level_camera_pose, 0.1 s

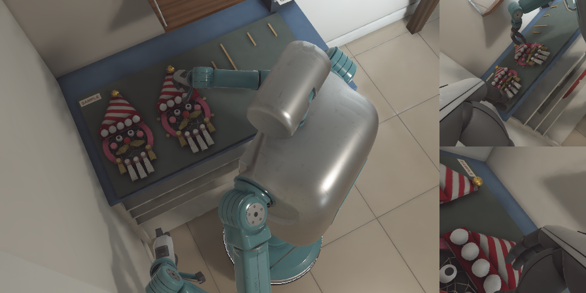R -165 1470 857, 0 100 0, -68 0 73, 42, tips 15 18 124, 24 75 126, 7 75 125. L -168 1272 214, 0 100 0, 29 0 -96, 96, tips 15 12 123, 21 -106 124, 4 -106 125. Base. Camera 1553, -2 92 39, 100 2 0
R459867464500600500432500573042t500500500i500500500m500500500 L458818303500600500529500404096t500500500i500500500m500500500 B500500500

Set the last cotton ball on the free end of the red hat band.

Rt500499500
